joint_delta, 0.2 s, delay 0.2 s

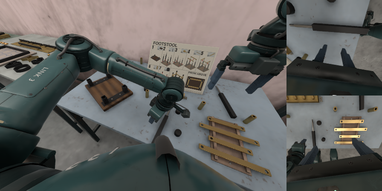R joints 111 54 -87 111 -71 104 -121, 400 -230 271, 0 0 -100, 0 -100 0, 110. L joints 97 8 -105 107 88 -87 -21, 361 3 82, 11 19 -97, -87 49 0, 46. Torso joints 275. Base. Head 10 46. Camera 109 14 484, 68 12 -72, 17 -98 0

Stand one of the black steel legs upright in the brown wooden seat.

L525504462621369568294500
